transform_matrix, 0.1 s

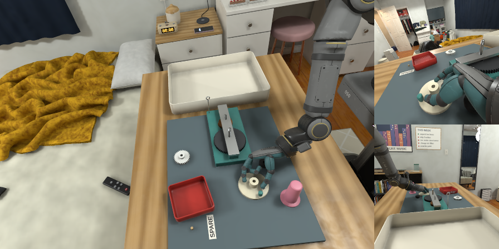R 543 200 36, 41 71 -57, 84 -54 -7, 24, tips 13 14 104, 13 65 105, 5 36 59. Base. Camera 669 484 634, 6 -66 -75, -99 7 -14
matrix: 0.357 0.840 0.409 0.543 0.454 -0.538 0.710 0.200 0.816 -0.068 -0.574 0.036; gripper: 0.024; thumb: 0.013 0.014 0.104; index: 0.013 0.065 0.105; middle: 0.005 0.036 0.059
base: 0.000 0.000 0.000

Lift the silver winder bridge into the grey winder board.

thumb: 0.014 0.013 0.104; middle: 0.005 0.036 0.062
